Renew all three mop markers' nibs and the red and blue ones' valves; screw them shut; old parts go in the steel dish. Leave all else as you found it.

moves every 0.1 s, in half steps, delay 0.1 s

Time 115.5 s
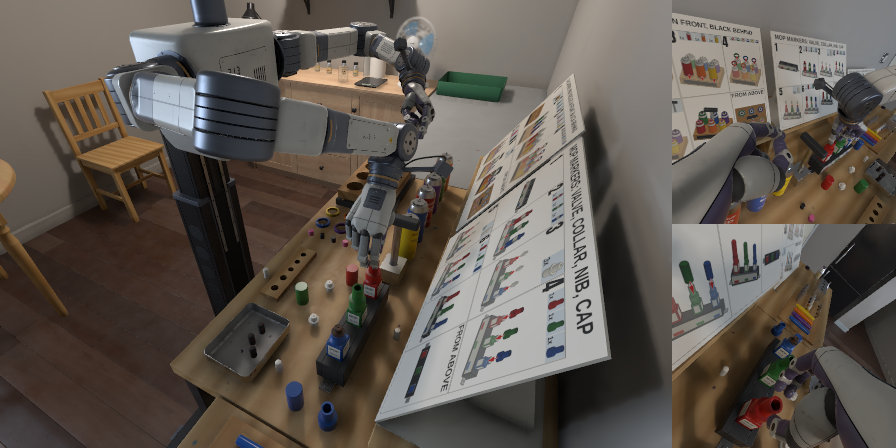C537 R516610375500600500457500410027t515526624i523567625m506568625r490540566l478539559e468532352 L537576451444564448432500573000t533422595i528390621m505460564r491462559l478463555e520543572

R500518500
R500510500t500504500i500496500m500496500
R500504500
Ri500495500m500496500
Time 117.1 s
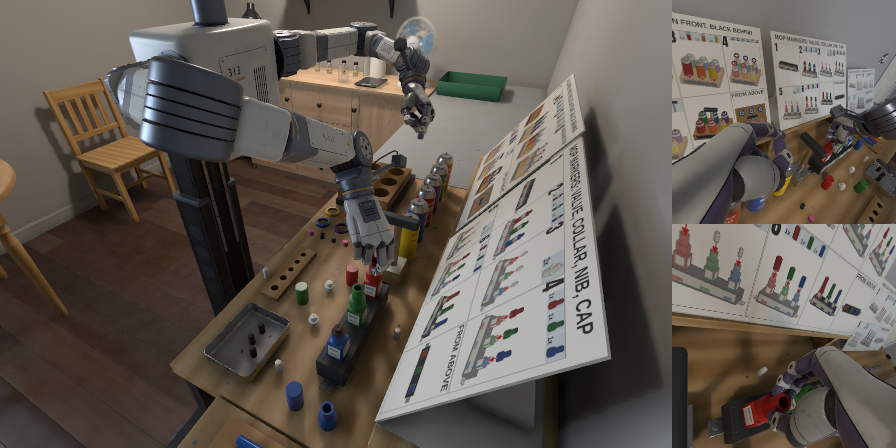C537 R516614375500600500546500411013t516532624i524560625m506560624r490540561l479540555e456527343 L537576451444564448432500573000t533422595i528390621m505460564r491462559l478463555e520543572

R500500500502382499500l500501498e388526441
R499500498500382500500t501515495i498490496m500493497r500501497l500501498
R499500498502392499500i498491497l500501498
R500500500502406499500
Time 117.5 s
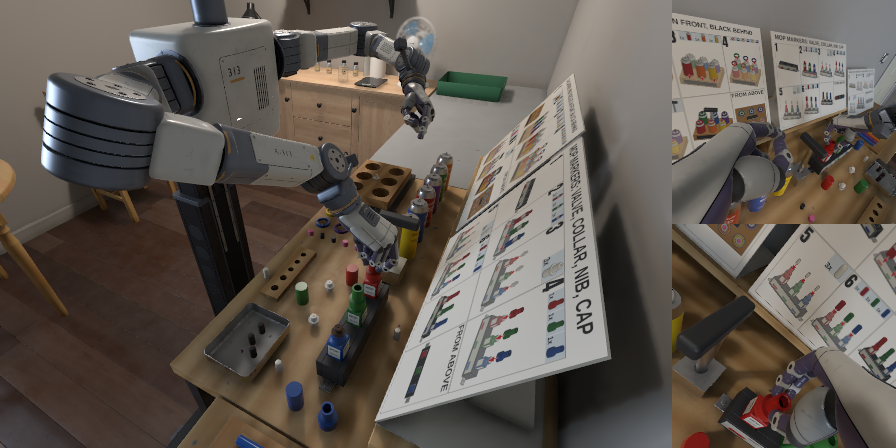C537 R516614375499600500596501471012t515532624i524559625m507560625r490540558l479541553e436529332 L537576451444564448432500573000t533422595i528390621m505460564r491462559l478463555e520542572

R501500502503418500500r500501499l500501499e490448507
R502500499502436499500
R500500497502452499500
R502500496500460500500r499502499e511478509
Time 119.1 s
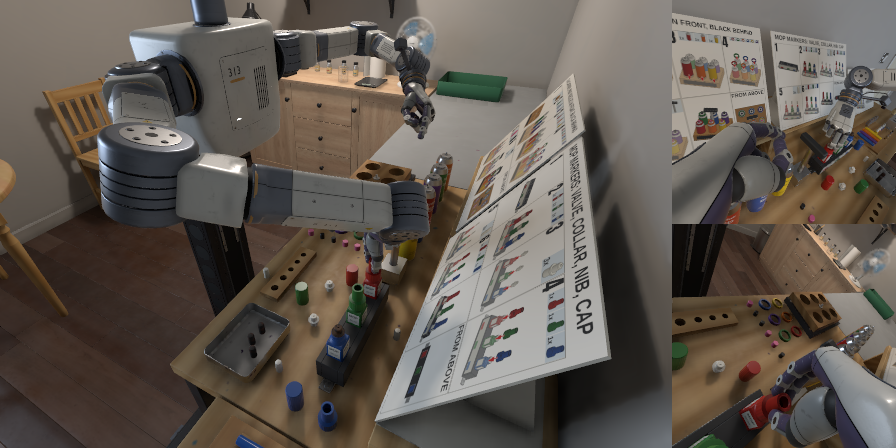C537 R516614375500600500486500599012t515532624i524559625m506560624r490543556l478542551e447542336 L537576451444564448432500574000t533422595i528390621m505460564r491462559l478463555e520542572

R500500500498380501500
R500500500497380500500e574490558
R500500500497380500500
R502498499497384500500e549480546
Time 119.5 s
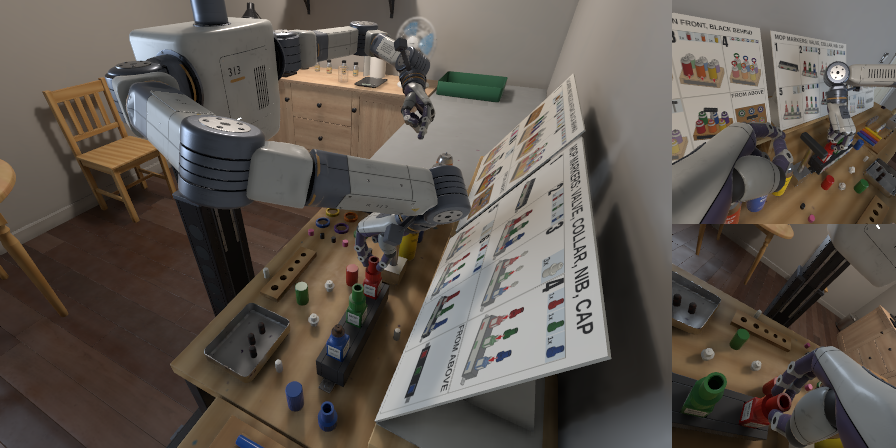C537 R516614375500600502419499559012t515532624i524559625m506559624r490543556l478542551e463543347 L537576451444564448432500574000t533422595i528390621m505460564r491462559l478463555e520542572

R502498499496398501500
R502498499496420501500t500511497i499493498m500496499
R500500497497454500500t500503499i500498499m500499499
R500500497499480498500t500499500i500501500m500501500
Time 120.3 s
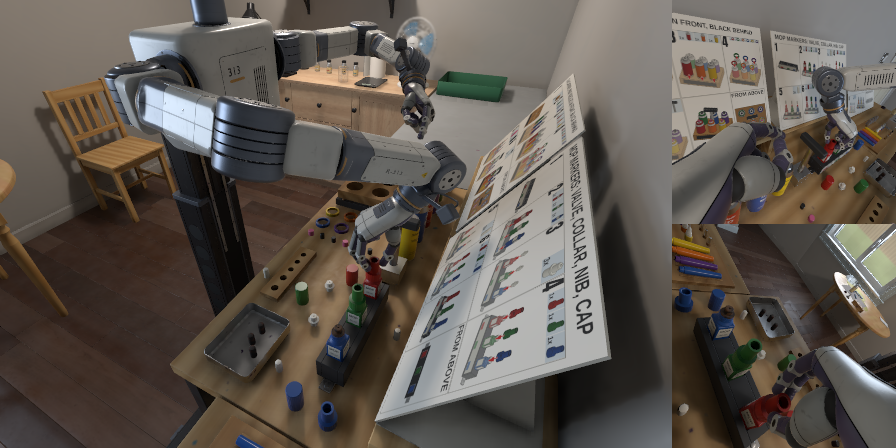C537 R516613375500600501401500486020t515528624i524563625m506563625r490543556l478542551e471540354 L537576451444564448432500574000t533422595i528390621m505460564r491462559l478463555e520542572

Ri500502500r500499504l501497504
Rr500499506l501498504
R500500500500502500500r500499505l500499504
R500500500500516500500r500498503
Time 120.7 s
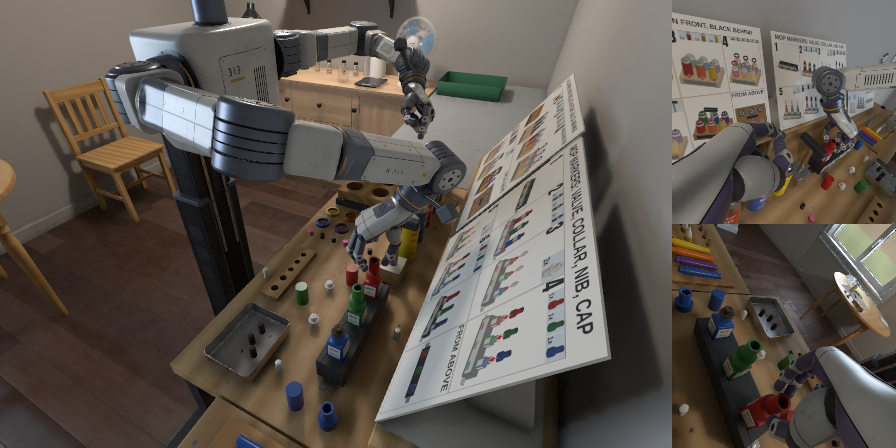C537 R516613375500600500401500486027t515525624i524568625m506567625r490541561l479539556e471540354 L537576451444564448432500574000t533422595i528390621m505460564r491462559l478463555e520542572

R500500500500538500500r500500502e497504495
R500500500500568500500r500500501
R500500500500594500500
R499502498500612500500e460514460
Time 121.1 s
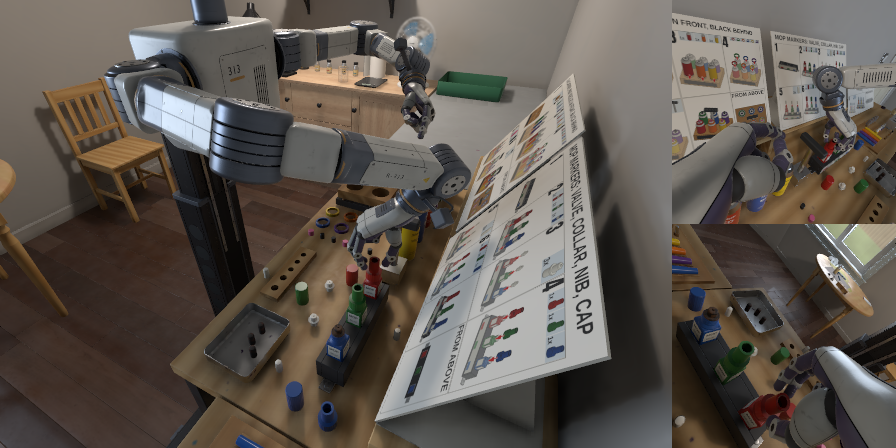C537 R516613375500600500400500509027t515525624i524568625m506567625r490540565l478539559e470540353 L537576452444564448432500574000t533422595i528390621m505460564r491462559l478463555e520541572

R499500498500620500500
R499500498500620500500e431502443
R500498500502620499500
R500498500502620499500e410496441
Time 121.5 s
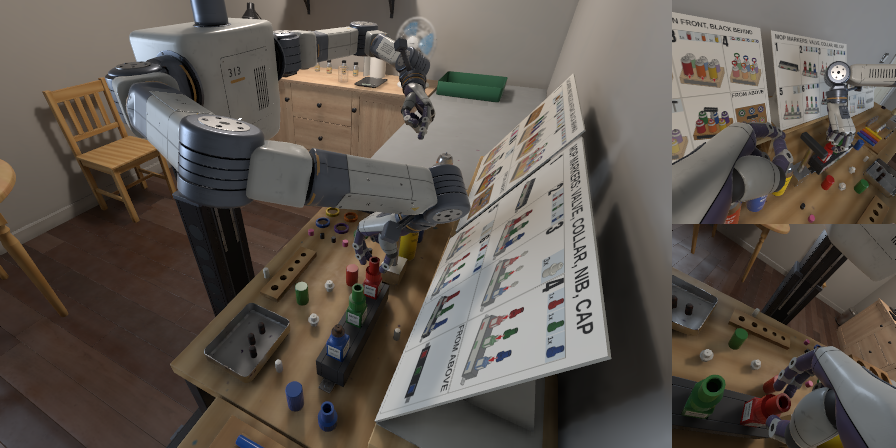C537 R516614375500600499436500576027t515525624i524568625m506567625r490540566l478539559e460543344 L537576451444564448432500573000t533422595i528390621m505460564r491462559l478463555e520542572

R498498501502620499500
R497498500502620499500e401478452 Le498498501
R497500500500620497500
R500498500500612497500
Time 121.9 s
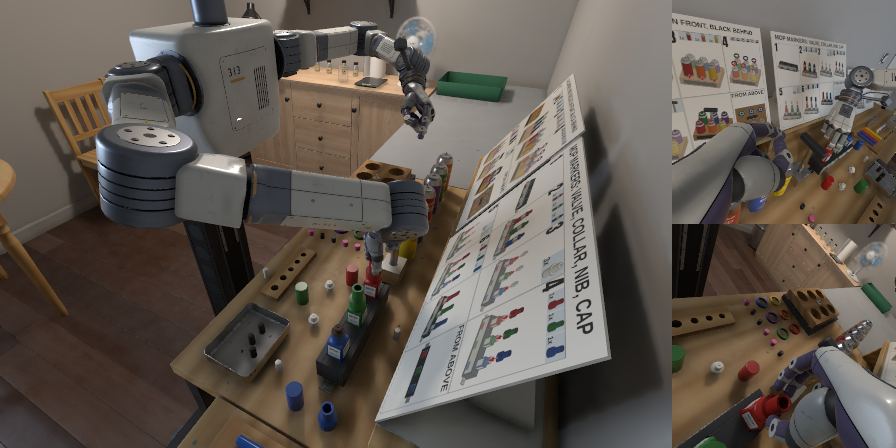C537 R516614375499600499510501600027t515525624i524568625m506567625r490540566l478539559e442541334 L537576451444564448432500573000t533422595i528390621m505460564r491462559l478463555e520542572

R500498503500594497500e443456484
R501498502499584498500
R501500502499572498500e493426507
R500500503502560499500
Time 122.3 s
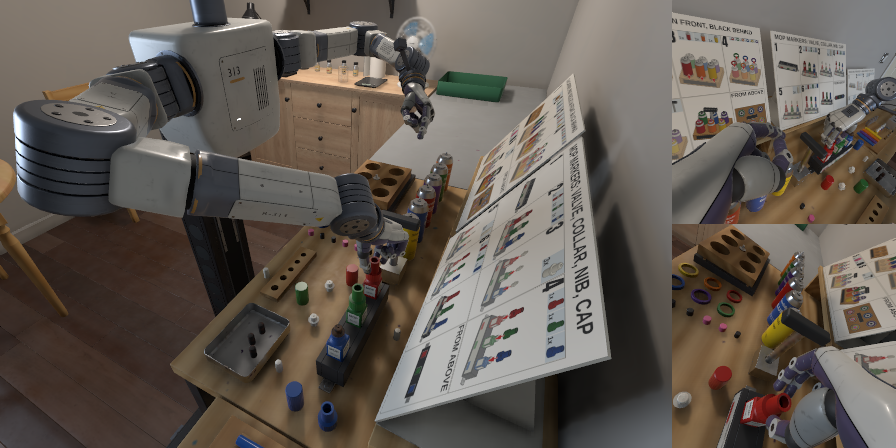C537 R516614375499600499570501572027t515525624i524568625m506567625r490540566l478539559e431533330 L537576451444564448432500573000t533422595i528390621m505460564r491462559l478463555e520542572

R498500501502550499500e515434519
R498500501500546500500e508462511
R500500503500544500500e497500500
R500500503501550502500e483542485
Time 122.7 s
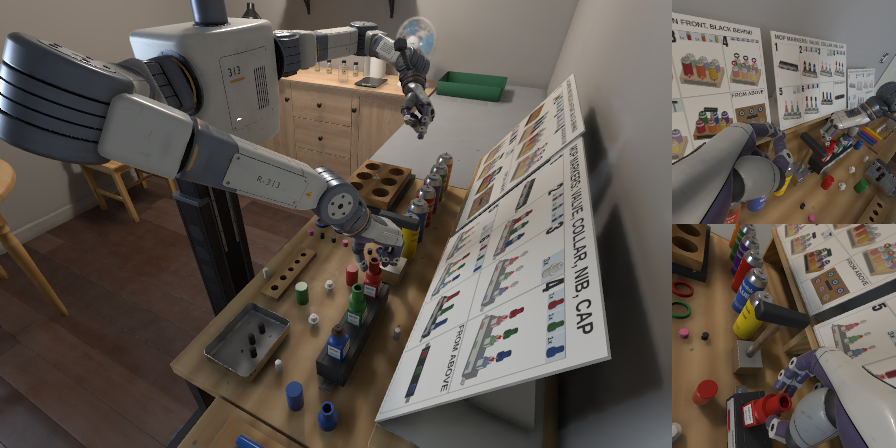C537 R516614375500600500591500542027t515525624i524568625m506567625r490540566l478539559e433521333 L537576452444564448432500573000t533422595i528390621m505460564r491462559l478463555e520542572

R500502500500566500500e478580479
R500500497500582500500e486602483
R502498496499600498500
R502498496499610498500
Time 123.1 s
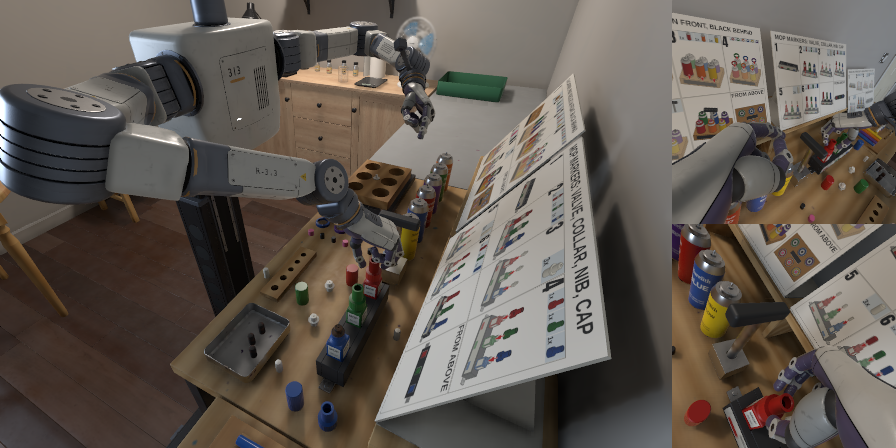C537 R516614375499600500600501494027t515525624i524568625m506567625r490540566l478539559e430537330 L537576451444564448432500573000t533422595i528390621m505460564r491462559l478463555e520543572

R503498500499618498500
R502500503498620501500
R501502502498622501500e609514548
R501502502498620501500
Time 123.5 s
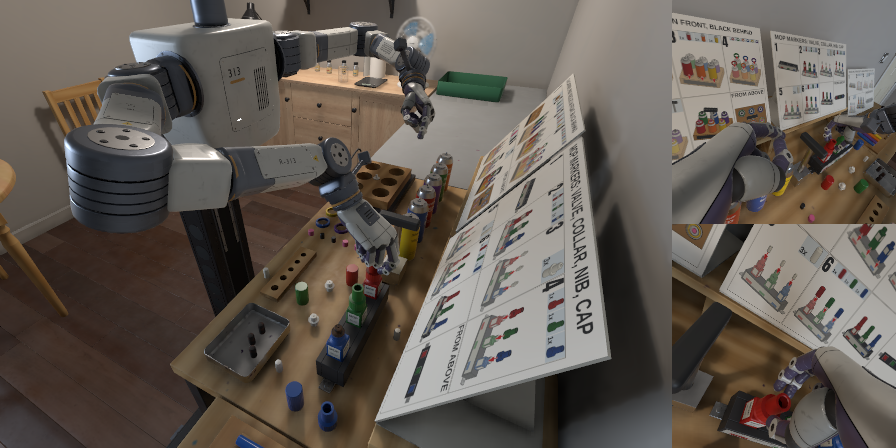C537 R516613375501600501574500432027t515525624i524568625m506567625r490540566l478539559e441542333 L537576451444564448432500574000t533422595i528390621m505460564r491462559l478463555e520543572

R500500500498620501500e594512559
R500502503501620504500i499499500e587492559
R498500501500610503500t500504500i499495500m500496500e574462558 Le500498500
R500498503500592503500i500495500e561448553
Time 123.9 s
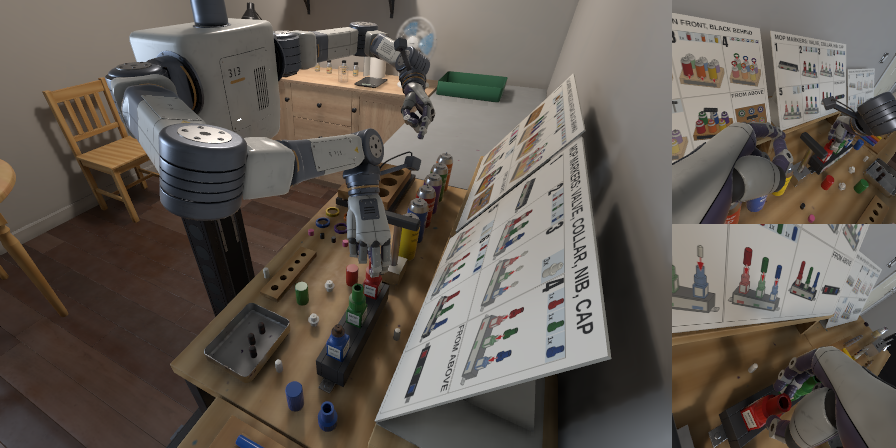C537 R516614375501600501503501400027t515525624i524568625m506567625r490540566l478539559e459544343 L537576451444564448432500574000t533422595i528390621m505460564r491462559l478463555e520542572

R498498501500562503500i500495500m500496501e537456535
R500498500t500503501i500495500m500496501
Rt500503500i500495500m500495500
Rt500504500i500494500m500494500
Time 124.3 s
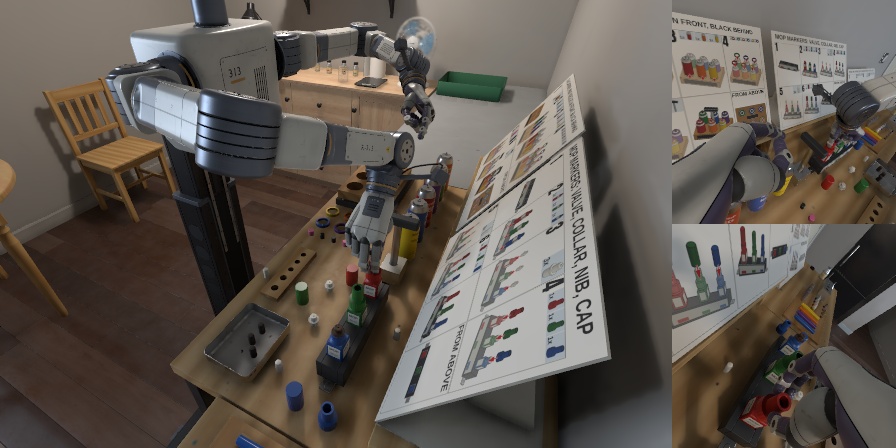C537 R516613375500600500458500409018t515529624i524562626m506562626r490540566l478539559e467537351 L537576452444564448432500574000t533422595i528390621m505460564r491462559l478463555e520543572

R500500500500500500500t499500500i500500499m500496500
Rt500508498i499496498m500497498
Rt501515496i499494498m500495497r500500497l501501498
Rt501517495i499493498m499494496
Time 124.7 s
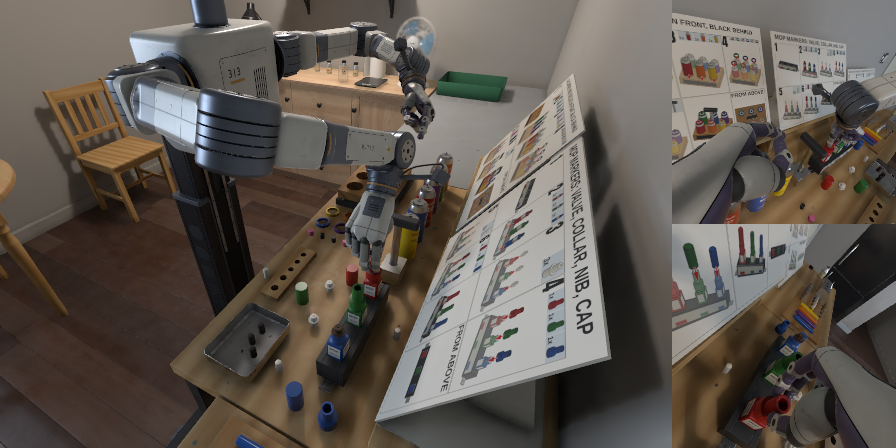C537 R516613375500600500458500409015t515529625i524559625m506559626r490540566l478539559e467536351 L537576451444564448432500574000t533422595i528390621m505460564r491462559l478463555e520543572

Rr500500497l501501497
R500500500500484500500t501516495i498491497m499492496r500500497
R500500500500458500500m500492497l500500498
R500500500500426500500t502516495r500500497l500500498
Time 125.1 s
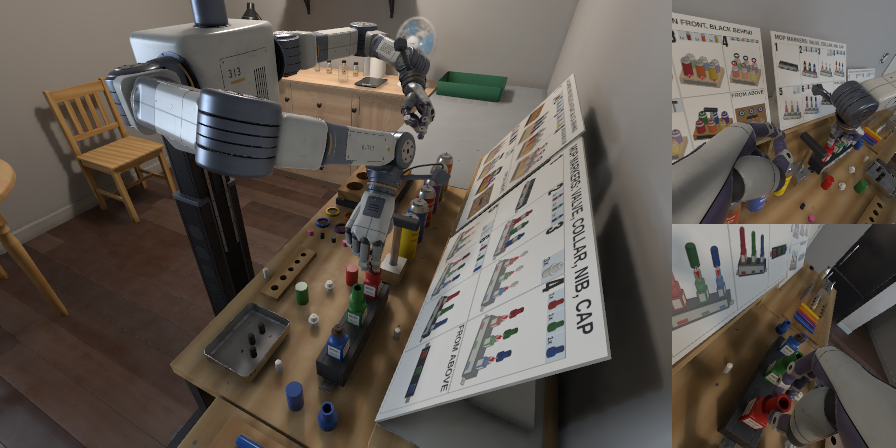C537 R516613375500600500461500408012t515532624i524559625m506559625r490540562l479540556e467536351 L537576451444564448432500573000t533422595i528390621m505460564r491462559l478463555e520543572

R500500500500402500500t502517495l500500498e456466465
R498500501500386500500r500501497l500501498
R498500501500382500500t501518494i498490497m500492496l500501498e431466453
R500500500500382500500r500501498l500501498
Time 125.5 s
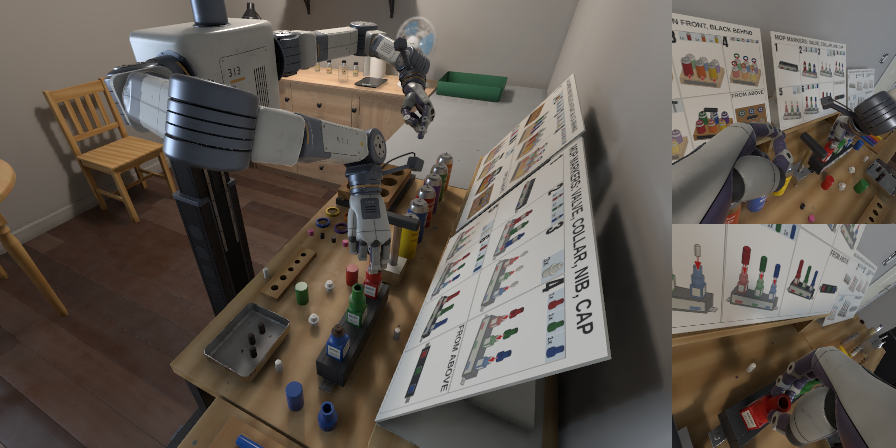C537 R516613375500600500520500402012t516532624i524559626m506559625r490540559l478540553e460531345 L537576451444564448432500574000t533422595i528390621m505460564r491462559l478463555e520542572

R500500500500382500500e410480451
R498500501502380499500e396504448
R497500500502380499500r500501499
R499500498502388499500
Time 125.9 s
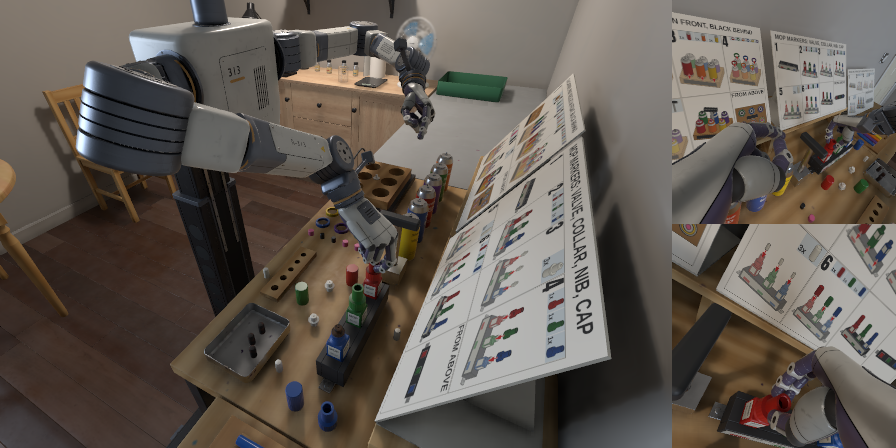C537 R516613376499600499584500445012t516532624i524559626m506559625r490541557l478541552e443528335 L537576451444564448432500573000t533422595i528390621m505460564r491462559l478463555e520542572

R499502498500402500500
R500502500503414500500
R500500500503430500500e506444515
R502500499502446499500
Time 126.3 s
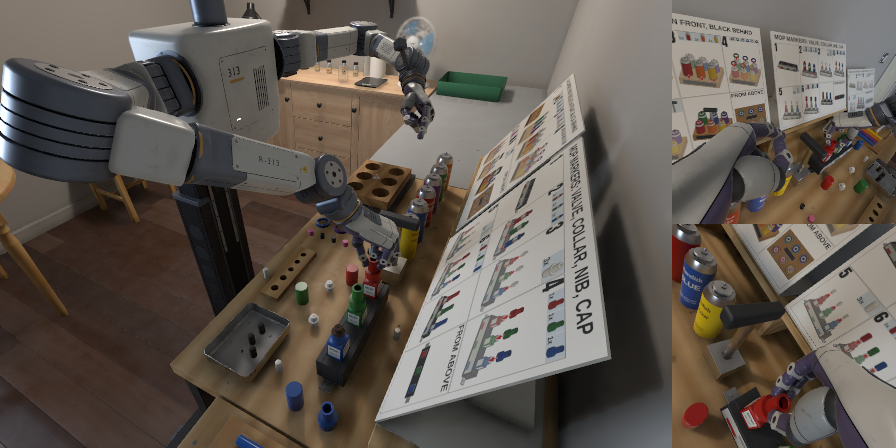C537 R516613376499600499599501511012t516532624i524559626m506559625r490542556l478541551e432525332 L537576451444564448432500573000t533422595i528390621m505460564r491462559l478463555e520542572

R500500497500458500500e520460518
R502500496500462500500
R503500498500462500500e486544483
R502502499500462500500
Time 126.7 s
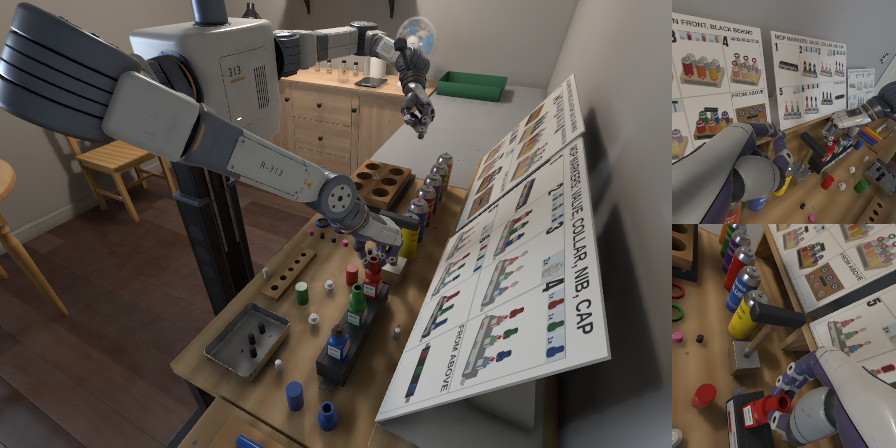C537 R516613375500600500591500542012t516532624i524559626m506559625r490542556l478541551e434517335 L537576452444564448432500573000t533422595i528390621m505460564r491462559l478463555e520542572

R499502498500450500500e471592472
R500500500500434500500e486606480
R500500500500422500500e499610488
R500500500500408500500
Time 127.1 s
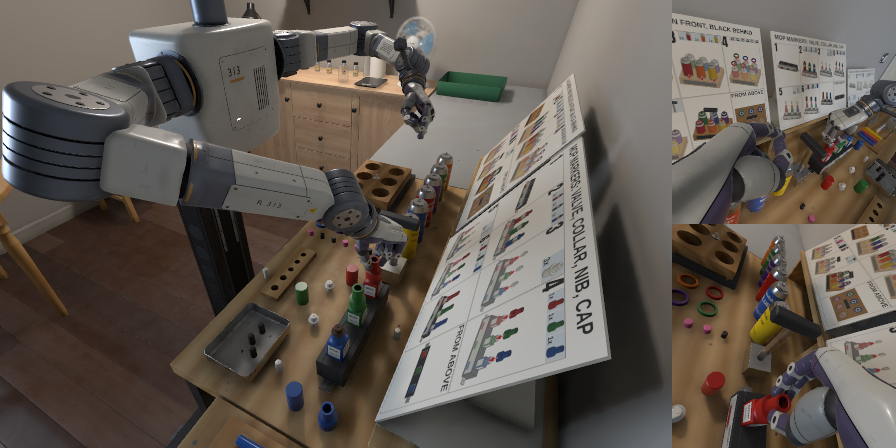C537 R516613375499600500572501569012t516532624i524559626m506559625r490542556l478541551e430533330 L537576451444564448432500574000t533422595i528390621m505460564r491462559l478463555e520542572

R500500500500394500500
R500500500500384500500
R501500502500380500500e592518541
R501500502500380500500
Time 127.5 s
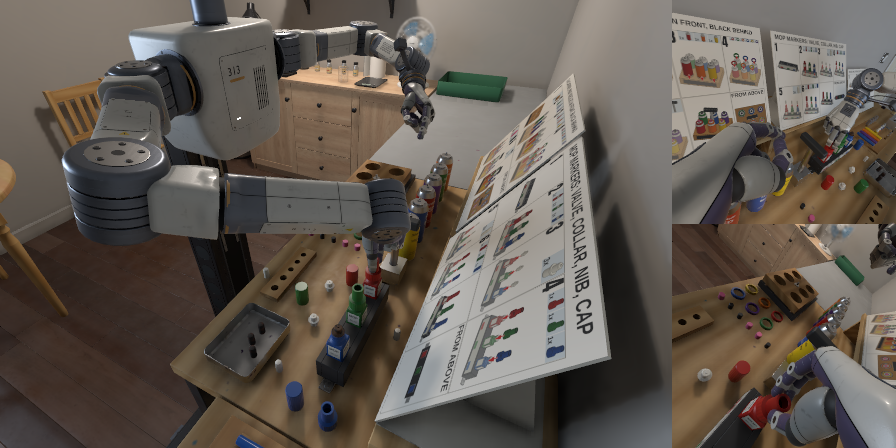C537 R516613375500600500513500599012t516532624i524559626m506559625r490542556l478541551e440546333 L537576451444564448432500573000t533422595i528390621m505460564r491462559l478463555e520542572

R501500502500380500500e595498556
R502500499498380501500e591484561
R502500499497380500500
R500500500497380500500e570480556
